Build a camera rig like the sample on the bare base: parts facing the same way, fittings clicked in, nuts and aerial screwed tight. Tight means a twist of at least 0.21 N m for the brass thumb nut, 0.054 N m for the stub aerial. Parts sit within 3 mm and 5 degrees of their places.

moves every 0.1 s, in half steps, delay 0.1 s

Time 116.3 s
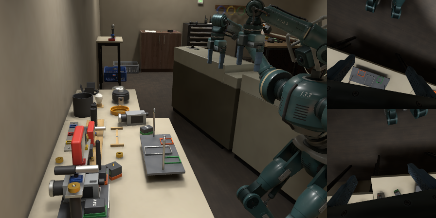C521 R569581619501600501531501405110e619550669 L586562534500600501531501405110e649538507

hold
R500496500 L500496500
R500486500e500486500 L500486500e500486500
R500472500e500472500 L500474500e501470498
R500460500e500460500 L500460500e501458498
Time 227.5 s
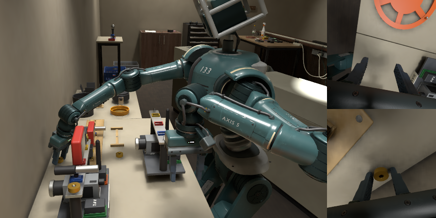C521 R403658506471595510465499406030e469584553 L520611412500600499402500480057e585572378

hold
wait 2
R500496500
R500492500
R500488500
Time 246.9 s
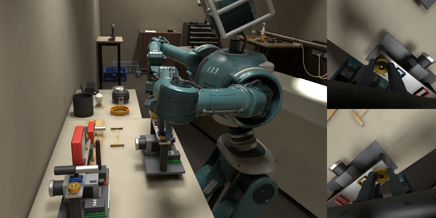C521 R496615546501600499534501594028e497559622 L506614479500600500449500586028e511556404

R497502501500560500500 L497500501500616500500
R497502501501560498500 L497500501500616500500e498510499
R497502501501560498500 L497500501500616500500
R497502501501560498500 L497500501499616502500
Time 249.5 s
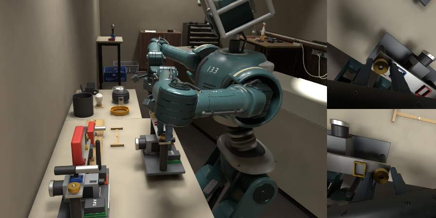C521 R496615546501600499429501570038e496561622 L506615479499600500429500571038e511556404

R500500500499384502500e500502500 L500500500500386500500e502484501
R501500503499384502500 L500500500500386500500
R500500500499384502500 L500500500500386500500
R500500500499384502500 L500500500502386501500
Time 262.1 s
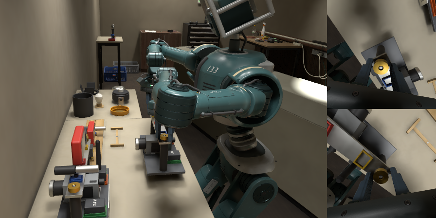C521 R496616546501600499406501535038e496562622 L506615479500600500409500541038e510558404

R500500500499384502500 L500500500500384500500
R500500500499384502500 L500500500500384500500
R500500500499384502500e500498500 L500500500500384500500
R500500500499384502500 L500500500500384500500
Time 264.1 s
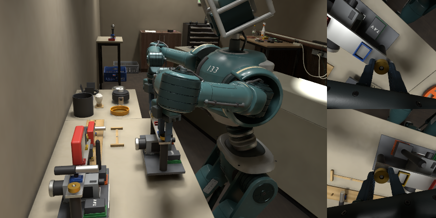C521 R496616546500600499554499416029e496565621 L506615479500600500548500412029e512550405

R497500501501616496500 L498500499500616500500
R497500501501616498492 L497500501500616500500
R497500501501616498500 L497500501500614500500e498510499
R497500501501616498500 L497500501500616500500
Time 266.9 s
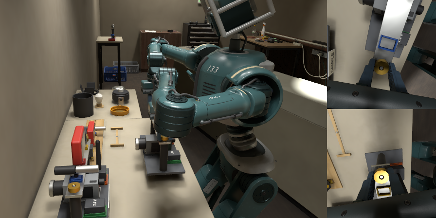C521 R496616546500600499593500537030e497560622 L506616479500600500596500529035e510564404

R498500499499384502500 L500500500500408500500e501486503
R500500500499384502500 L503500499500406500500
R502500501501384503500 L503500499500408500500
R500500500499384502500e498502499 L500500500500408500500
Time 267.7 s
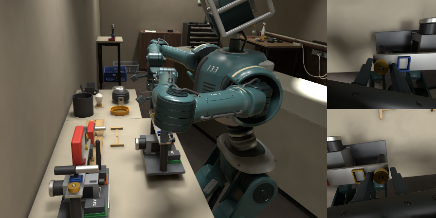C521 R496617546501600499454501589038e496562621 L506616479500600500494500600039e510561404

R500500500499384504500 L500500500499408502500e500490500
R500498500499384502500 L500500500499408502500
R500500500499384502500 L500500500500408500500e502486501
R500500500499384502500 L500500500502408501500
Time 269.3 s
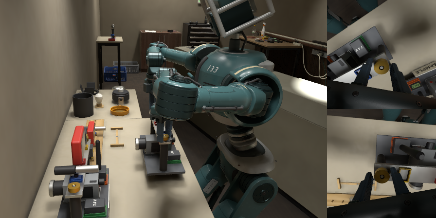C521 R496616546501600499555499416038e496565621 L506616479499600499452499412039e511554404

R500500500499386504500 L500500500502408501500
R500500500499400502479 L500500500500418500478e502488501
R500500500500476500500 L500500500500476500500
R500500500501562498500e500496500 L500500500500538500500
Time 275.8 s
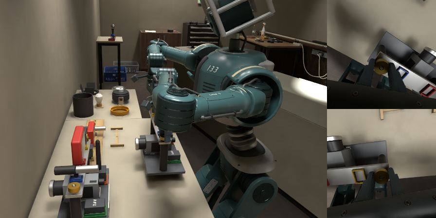C521 R496617546500600499477500597028e496563621 L506616479501600500452500588029e510561404

R500500500499608497500e503492503 L497500501499528502500
R500500500499608497500 L497500501499528502500
R498500499498570499500 L499500502500520500500
R499500497498528499500 L499500502
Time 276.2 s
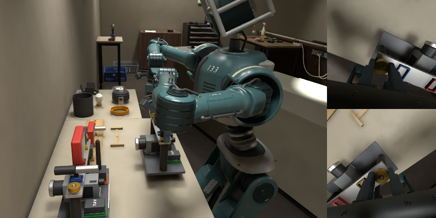C521 R496617546500600500544500590029e496562621 L506616479500600500468500595028e510561404

hold
hold
R499500497498502499513 L499500502502504501514
hold
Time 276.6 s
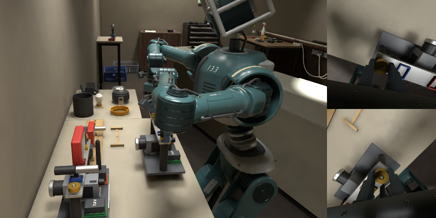C521 R496617546500600500548500588028e496562621 L506616479500600500469500595028e510561404

R500500500500502500500
L500500500
L500498500500500500500
R500486500 L500486500
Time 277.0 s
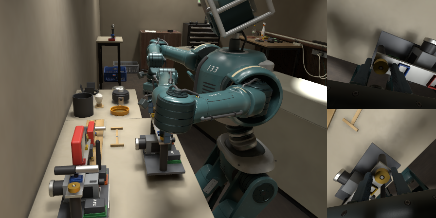C521 R496617545500600499549500587042e496562621 L506616479500600500471500596042e510561404

R496470501 L499470497500498500500
R465456503500492500500 L490458486500488500500e514472490
R430452507500482500500 L474458470500472500500e526472477
R398460515500476500500 L450474441500454500500
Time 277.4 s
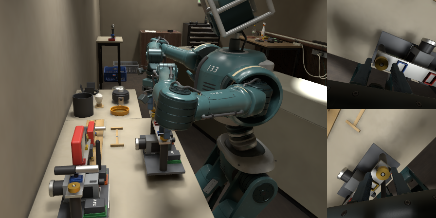C521 R493611546500600499547501588042e496559621 L505610478500600501467500594042e511558403

R382478527500474500500 L429494416500440500500
R375498535499474502500e498506499 L420510404500434500500
R376512539499474502500e495504496 L422520409500436500500
R379524542501474503500 L443520431498450499500
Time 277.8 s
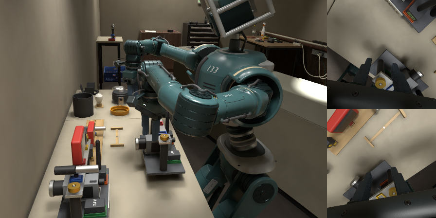C521 R467606551501600499528501596042e496560621 L490608460500600501429499570042e524559391

R381536543501472503500 L461516453498466499500
R387550543501472503500 L480508479499484502500
R391564542501474503500 L494504494
R403580538501474503500
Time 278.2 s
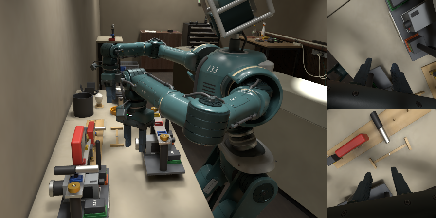C521 R443614560501600499509501600042e491564616 L483611451500600501416499554042e526561389

R416594532501472504500
R439608524501472504500
R461610517501476503500
R481584506499484502500
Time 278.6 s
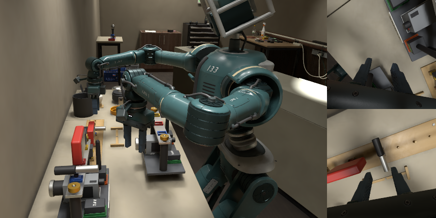C521 R428631566501600499492501600042e488570612 L483611451500600501416499554042e526561389

R494550500499492502500
R498522499
hold
hold
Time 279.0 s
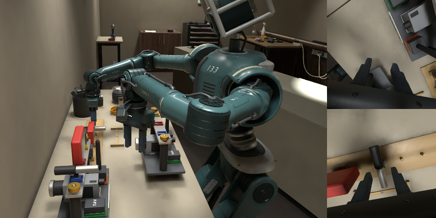C521 R426643567500600499484501599042e486575610 L483611452499600501416499554042e526561389

hold
R497522495502500501500
R494540492502498501500e490510484
R496548492
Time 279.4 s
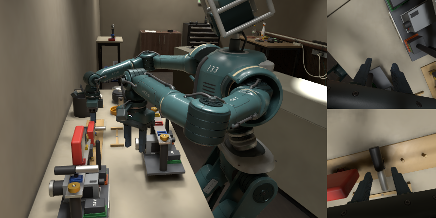C521 R425646566500600500484500599042e486575609 L483611452499600501416499554042e526561389

R497538497500500500500
R500524500
R500510500
hold
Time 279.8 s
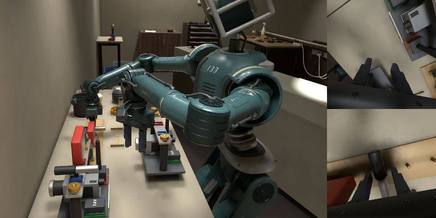C521 R425653566500600500484500599042e485578607 L483611452500600501416499554042e526561389

hold
R500498500500500500469
hold
hold
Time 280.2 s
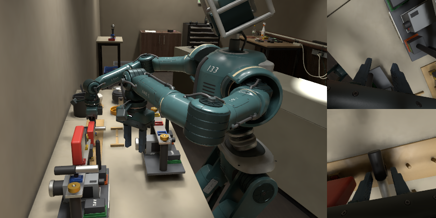C521 R425653566500600500484500599031e485578607 L483611452500600501416499554042e526561389

hold
hold
hold
R500498500
R500482500
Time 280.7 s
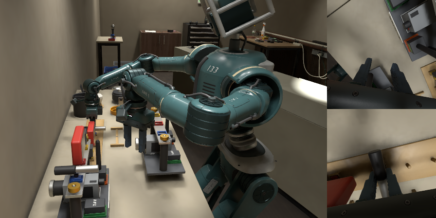C521 R425653566500600500484500599021e485578607 L483611452500600501416499554042e526561389

R503458499
R511418491
R524386478
R542376461
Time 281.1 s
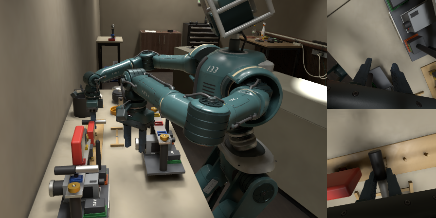C521 R427638564500600500484500599021e486572610 L483611452500600501416499554042e526561389

R560384446
R575402432
R584416422501498498500e495460490
R593430415e491460482
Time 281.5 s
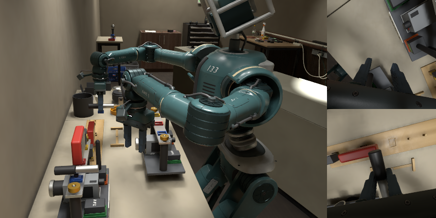C521 R441616551499600500483500599021e487563611 L483611452500600501416499554042e526561389

R597438410
R600448406
R603458405
R603466403499500497500
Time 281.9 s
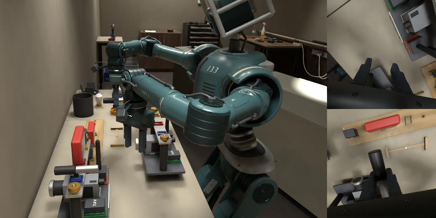C521 R459606534499600501483499599021e484558606 L483611452500600501416499554042e526561389

R606472402
R606480400
R606486400
R606494402
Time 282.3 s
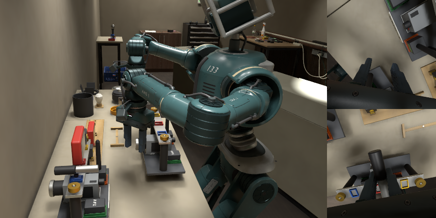C521 R484600511499600500483499599021e477551586 L483611452500600501416499554042e526561389

R605502404
R594516413
R579530427
R546536456
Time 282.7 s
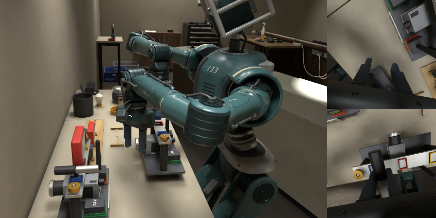C521 R501602495499600500483499599021e475548568 L483611451500600501416499554042e526561389

R518534483
R501520496499500497500
hold
R498500499
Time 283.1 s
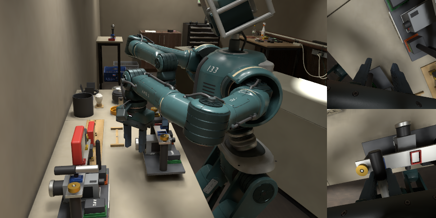C521 R506608491500600500483500599021e475551560 L483611452500600501416499554042e526561389

hold
hold
R496502499501500503500
R492506498
R492510498
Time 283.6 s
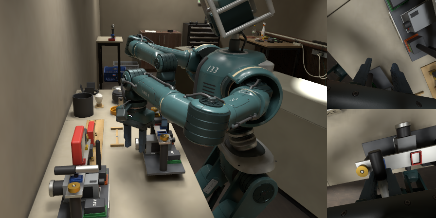C521 R505608491499600500483500599021e475551560 L483611452500600501416499554042e526561389

R496512499
R500514500
R500518500
R500518500
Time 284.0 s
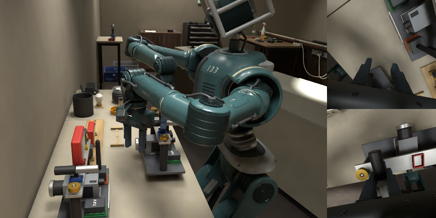C521 R504611491499600500483499599021e474552559 L483611452500600501416499554042e526561389

R500516500
R500518500
R500522500502500501500
R500530500
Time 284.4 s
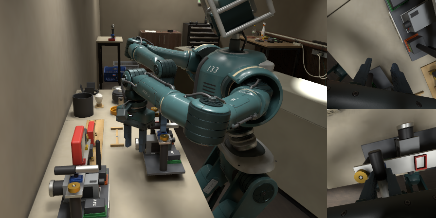C521 R504613491499600500483500599021e474553559 L483611452499600501416499554042e526561389

R500534500
R500536500
R500530500
R502518501
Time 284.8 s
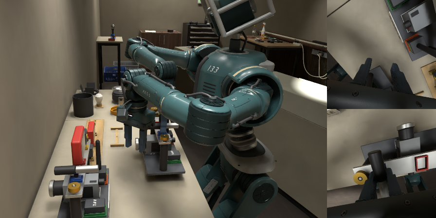C521 R504614491498600500483499599022e474553559 L484611452499600501416499554042e526561389

R502508501
R502500501
R500494500
R500492500
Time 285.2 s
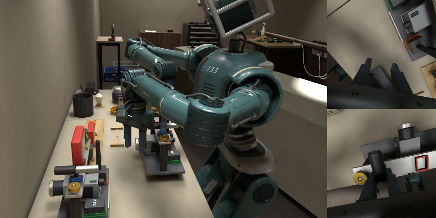C521 R504614491498600501483499599021e474554559 L483611451500600501416499554042e526561389

hold
hold
R500500500
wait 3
R500500500500500500513
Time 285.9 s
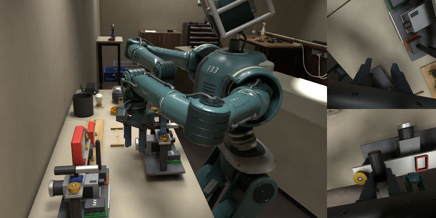C521 R504614491499600501483499599021e474554559 L483611452500600501416499554042e526561389

hold
hold
hold
hold
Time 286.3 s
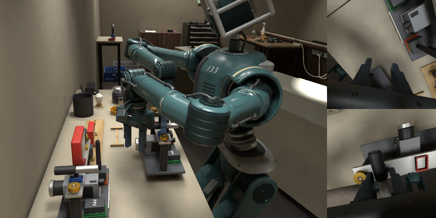C521 R504614491499600501483499599034e474554559 L483611452500600501416499554042e526561389

R502484501
R500464500500500500525
R495440503
R488426505
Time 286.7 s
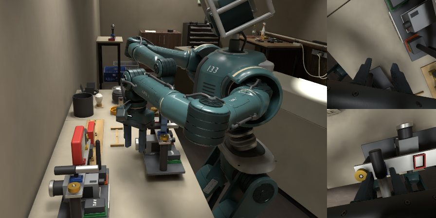C521 R504610491499600501483499599035e475552559 L483611452500600501416499554042e526561389

R456438513
R415466521
R387502530500502500500
R376528533
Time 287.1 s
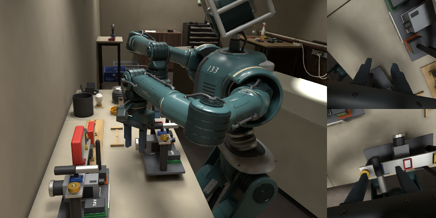C521 R495598493499600501483499599059e475548565 L483611451499600501416499554042e526561389

R374546532500502500500
R376556531
R381564530
R383568529497500501500
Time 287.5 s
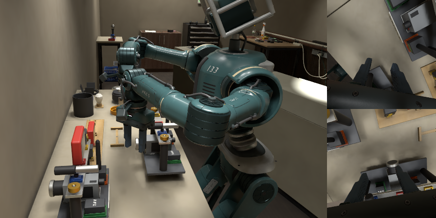C521 R466608501500600501485499599059e474557576 L483611452499600501416499554042e526561389

R386574528
R388580529499502502500
R400586524
R413590520
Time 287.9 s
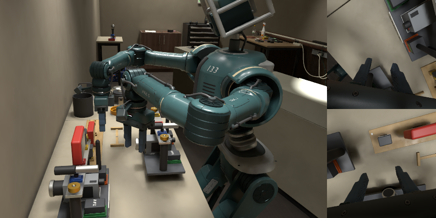C521 R446622506500600500485500599059e473564576 L483611452499600501416499554042e526561389

R445576514
R475552505
R494526498
hold
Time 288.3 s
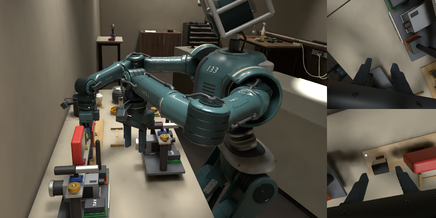C521 R433637510500600500485500599059e473572573 L483611452500600501416499554042e526561389

R501502498500502500500
R501500498
hold
R503512499498498499500
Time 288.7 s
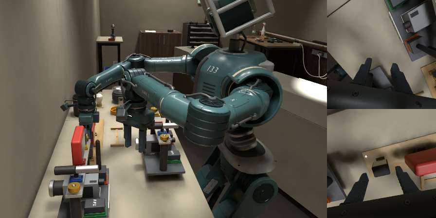C521 R433638509500600500486500599059e473573572 L483611452500600501416499554042e526561389

R505526497
R503544499
R501554498
R500550500
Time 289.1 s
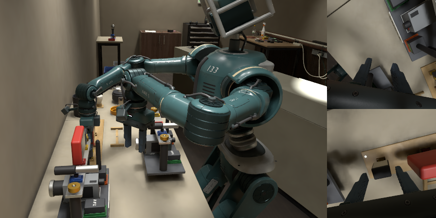C521 R434645509500600500485500599059e473577572 L483611452500600501416499554042e526561389

R500534500
R500518500
hold
hold
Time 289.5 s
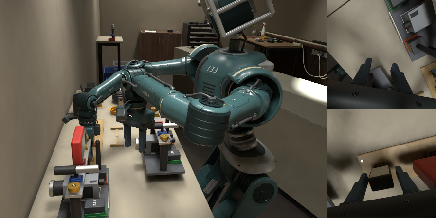C521 R434651509500600499485501599059e474580571 L483611452500600501416499554042e526561389

hold
R500500500500500500469
hold
hold
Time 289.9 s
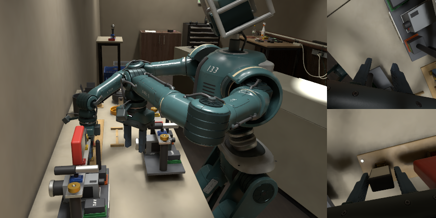C521 R434651509500600499485501599045e474580571 L483611452500600501416499554042e526561389

hold
hold
hold
R500494500
R500478500
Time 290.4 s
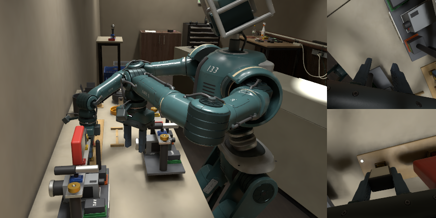C521 R434651509500600500485500599039e474580571 L483611452500600501416499554042e526561389

R510452503
R529420514
R555400524500498500500
R575394535e509438568 Le500502500
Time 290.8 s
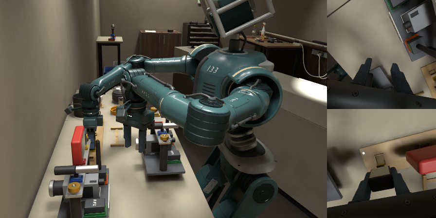C521 R440636512500600499484501599039e474572579 L483611452500600501416499554042e526561389

R588400539
R598406542
R603412544
R607420546
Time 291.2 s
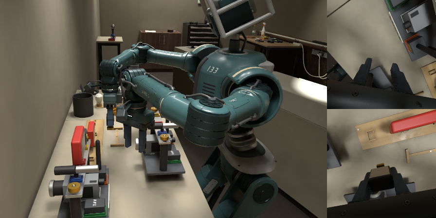C521 R456618519499600499484501599039e477563590 L483611452500600501416499554042e526561389

R611426547503498499500
R617436547
R620452545
R621476542e527478538
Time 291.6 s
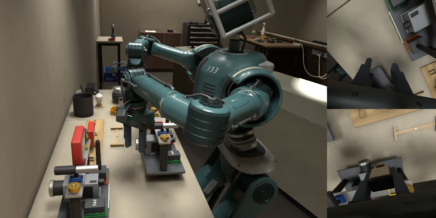C521 R483603530499600500483500599039e484555605 L483611452500600501416499554042e526561389

R603500534e521486526
R561518518e510500516
R523524506501500496500
R506516500
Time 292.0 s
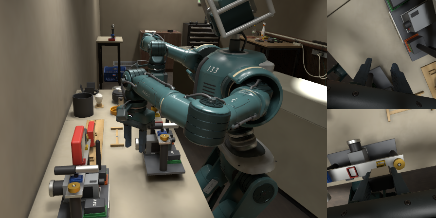C521 R497605534500600500483500599039e487554609 L483611452500600501416499554042e526561389

hold
hold
hold
R500508500
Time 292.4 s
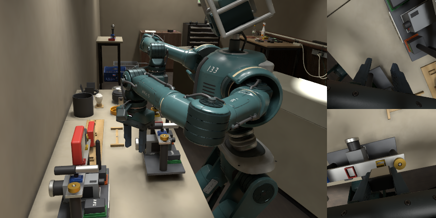C521 R497605534500600500483500599039e487554608 L483611452500600501416499554042e526561389

R502514501
R504518501
R502518501
R500518500
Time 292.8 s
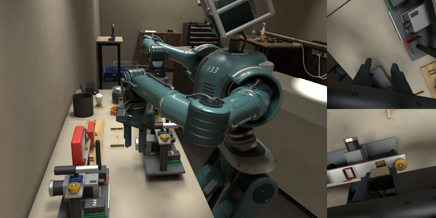C521 R498609534500600500483500599039e486556609 L483611452500600501416499554042e526561389

R500518500
R500522500
R500528500
R497534501
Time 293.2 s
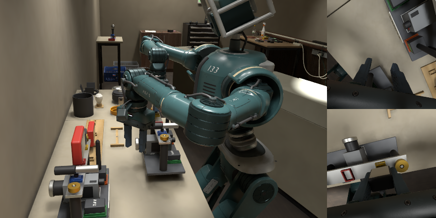C521 R498610534499600500483500599039e486557608 L484611452499600501416499554042e526561389

R497538501
R499532502
R499530502
R499520502
R499510502
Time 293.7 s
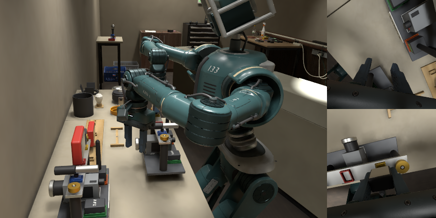C521 R498611534500600500483500599039e486557609 L484611451499600501416499554042e526561389

R499502502
R499496502
R500494500
hold
